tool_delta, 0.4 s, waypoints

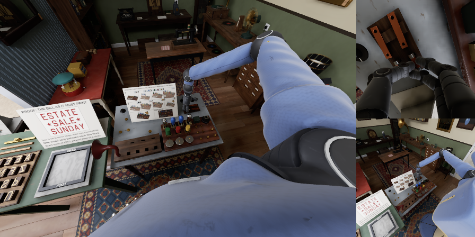R 77 851 709, 0 100 0, -29 0 -96, 0, tips 0 -13 176, 15 8 175, -15 -5 163. Base. Head -20 54. Camera 888, 0 82 58, 100 0 0

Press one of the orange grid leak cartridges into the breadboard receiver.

R597572406512492503500t500520490i500479488m500496498
